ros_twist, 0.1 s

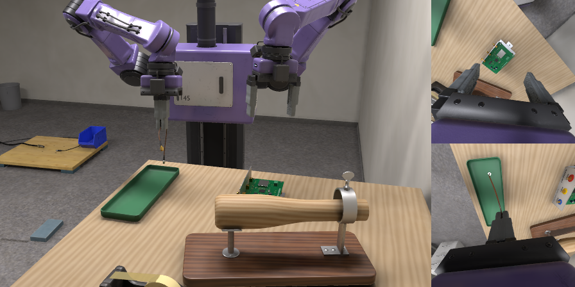R 487 -34 178, 20 2 -98, 0 100 2, 2. L 481 238 224, 6 -5 -100, -42 91 -7, 94. Camera 1478 274 511, -92 -16 -35, -17 99 -1

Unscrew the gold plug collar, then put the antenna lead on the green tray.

right_twist: {linear: {x: 0.002, y: -0.074, z: -0.017}, angular: {x: -0.06, y: 0.21, z: -0.37}}
right_gripper: {position: 0.003}
left_twist: {linear: {x: 0.000, y: 0.000, z: 0.000}, angular: {x: 0.00, y: 0.00, z: 0.00}}
left_gripper: {position: 0.094}
